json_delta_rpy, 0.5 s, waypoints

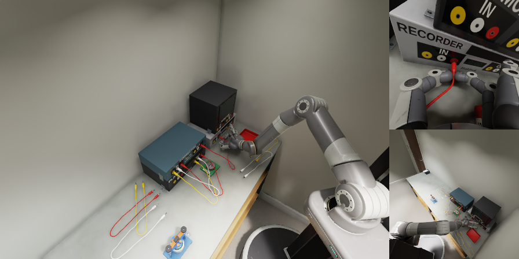R 274 -717 41, 38 -82 -44, -77 -54 35, 2, tips 0 -15 159, 30 111 168, 0 10 160, -30 114 165. Base. Camera 671 211 1017, -15 -73 -67, -98 20 -1

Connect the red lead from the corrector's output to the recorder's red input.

{"arm": {"position": {"x": 3.6, "y": -3.5, "z": 1.6}, "rotation": {"roll": 0.0, "pitch": 0.0, "yaw": -0.2}, "grip": 0.00, "thumb": {"thumb_x": 0.0, "thumb_y": 24.0, "thumb_z": -18.1}, "index": {"index_x": 0.0, "index_y": -6.4, "index_z": 3.5}, "middle": {"middle_x": 0.0, "middle_y": -34.1, "middle_z": -27.8}, "ring": {"ring_x": 0.0, "ring_y": -15.4, "ring_z": 10.0}}}
